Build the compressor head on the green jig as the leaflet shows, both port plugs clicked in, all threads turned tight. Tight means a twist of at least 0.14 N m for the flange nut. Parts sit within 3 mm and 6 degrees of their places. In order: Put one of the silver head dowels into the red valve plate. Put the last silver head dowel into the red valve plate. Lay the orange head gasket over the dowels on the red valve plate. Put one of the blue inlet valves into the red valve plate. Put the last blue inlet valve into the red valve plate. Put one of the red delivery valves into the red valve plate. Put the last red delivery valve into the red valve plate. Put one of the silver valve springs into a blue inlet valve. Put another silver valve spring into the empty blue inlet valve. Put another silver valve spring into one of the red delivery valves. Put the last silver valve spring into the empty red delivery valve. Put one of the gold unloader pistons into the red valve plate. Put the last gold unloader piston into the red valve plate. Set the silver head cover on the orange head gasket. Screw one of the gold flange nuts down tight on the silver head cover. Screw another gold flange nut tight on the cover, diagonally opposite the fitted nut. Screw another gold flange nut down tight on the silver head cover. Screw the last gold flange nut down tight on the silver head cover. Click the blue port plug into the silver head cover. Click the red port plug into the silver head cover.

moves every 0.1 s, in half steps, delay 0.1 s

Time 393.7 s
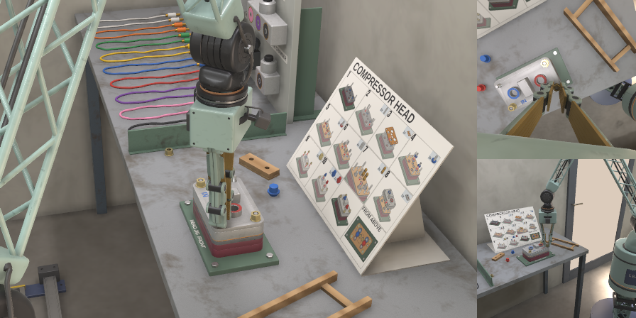C530 R498705554500600500457500410017e467521498

R500500500500584502500
R500500500502584500500
R500500500502586500500
R500500500500582500500
R500500500500564502500
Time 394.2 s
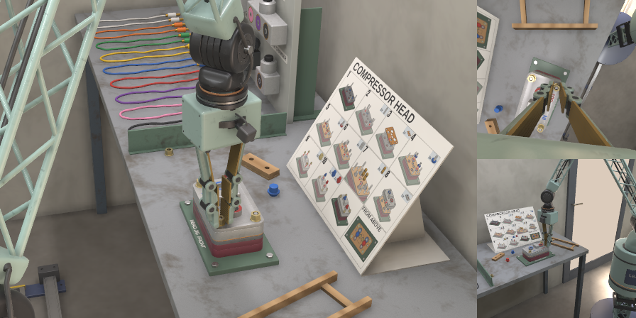C530 R498705554500600501406500466017e467521498

R500500500500542500508
R500500500500516500500
R500500502500492500500
R500500500500464500500
R500500500500440500500
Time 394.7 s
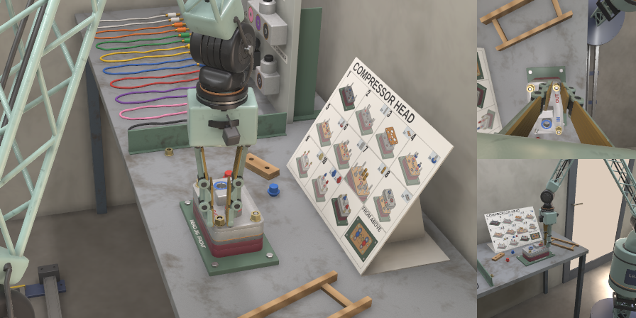C530 R498705554500600500401500485025e467521498

R500500500500424500500
R500500500500416500500
R500500500500416500500
R500500500500416500500
R500500500500416500500
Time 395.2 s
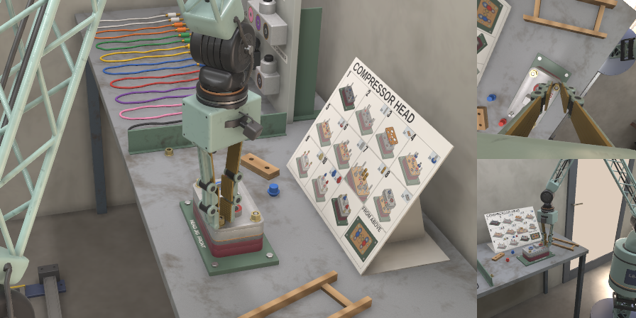C530 R498705554500600500434500424025e467521498

R500500500500416500500
R500500500500416500500
R500500500500414500500
R500500500500416500500
R500500500500416500500
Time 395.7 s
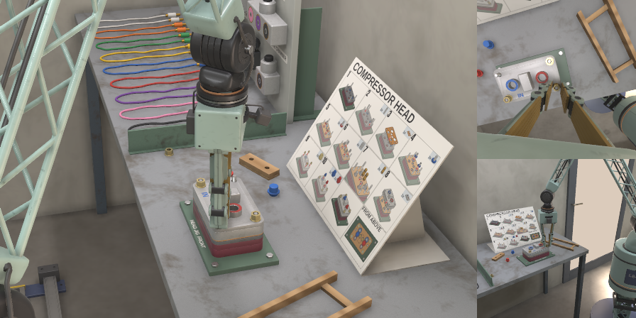C530 R498705554500600500506500400025e467521498

R500500500500416500500
R500500500500416500500
R500500500500416500500
R500500500500416500500
R500500500500416500500
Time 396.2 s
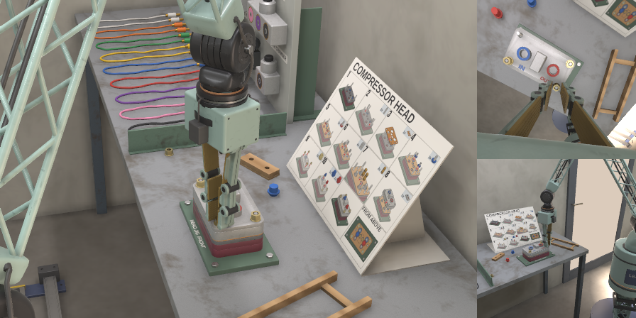C530 R498705554500600500573500432025e467521498

R500500500500416500500
R500500500500416500500
R500500500500416500500
R500500500500416500500
R500500500500416500500
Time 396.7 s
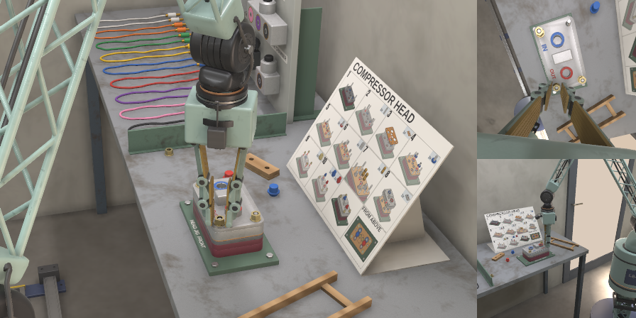C530 R498705554500600500600500502025e467521498

R500500500500416500500
R500500500500414500500
R500500500500416500500
R500500500500416500500
R500500500500418500500
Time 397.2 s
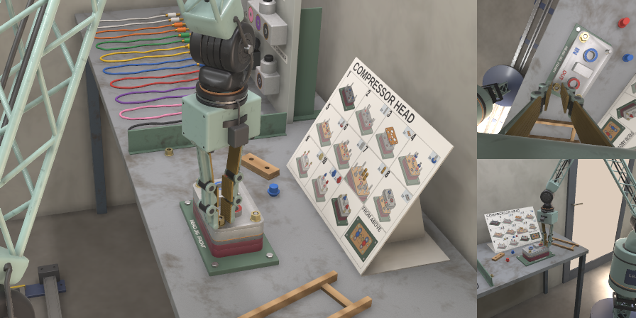C530 R498705554500600500570500571025e467521498

R500500500502444500500
R500500500502476500500
R500500500500496500500
R500500500
hold
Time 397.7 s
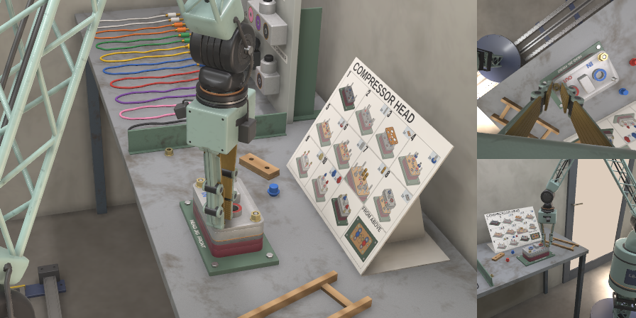C530 R498705554500600500543500590025e467521498

R500500500500500500489
R500500500500504500500
R500500500500512500500
R500500500500534500500
R500500500500556500500
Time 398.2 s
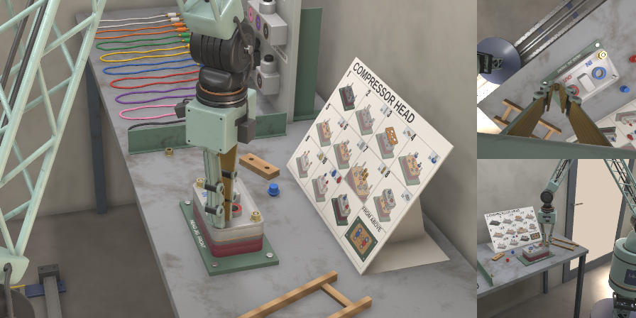C530 R498705554500600500553500585017e467521498

R500500500500574500500
R500500500500582500500
R500500500500584500500
R500500500500584500500
R500500500500586500500
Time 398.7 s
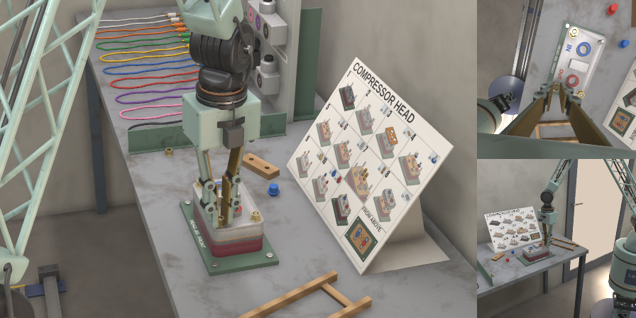C530 R498705554500600500596500529017e467521498

R500500500500586500500
R500500500500586500500
R500500500500586500500
R500500500500586500500
R500500500500584500500
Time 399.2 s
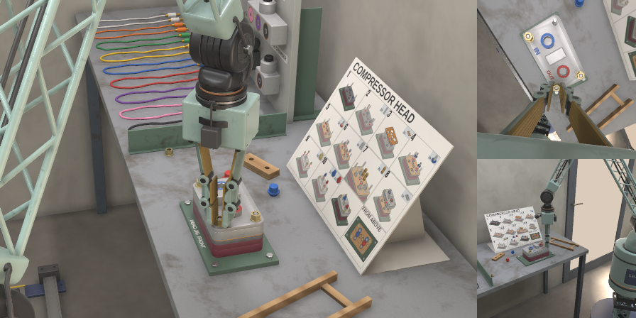C530 R498705554500600500589500453017e467521498

R500500500500584500500
R500500500500586500500
R500500500500586500500
R500500500500586500500
R500500500500586500500
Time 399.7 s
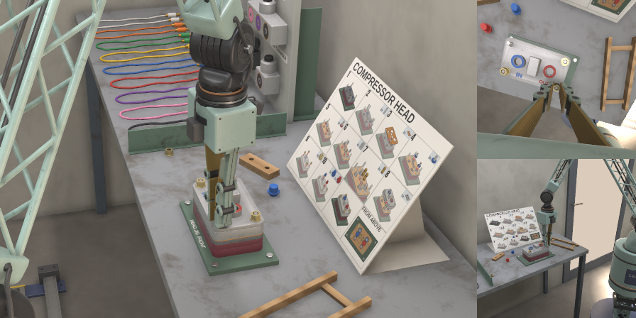C530 R498705554500600500531500405017e467522498

R500500500500584500500
R500500500500584500500
R500500500500586500500
R500500500500586500500
R500500500500586500500
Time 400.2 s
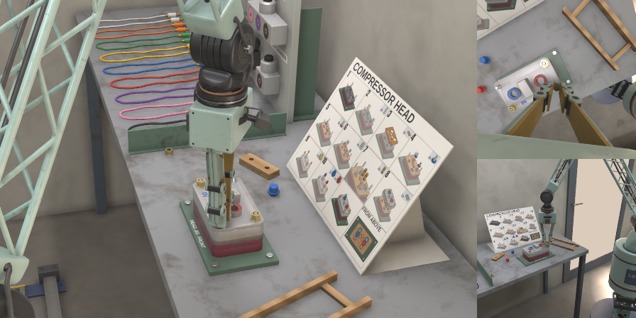C530 R498705554500600500455500411017e467522498

R500500500500586500500
R500500500500584500500
R500500500500584500500
R500500500500586500500
R500500500500586500500
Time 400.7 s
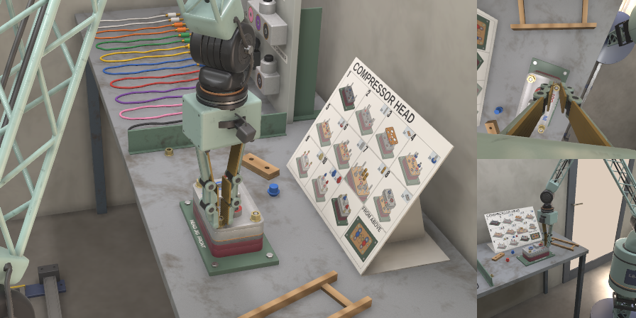C530 R498706554500600500405500468017e467522498

R500500500500586500500
R500500500500574500500
R500500500500554500500
R500500500500528500508
R500500500500504500500
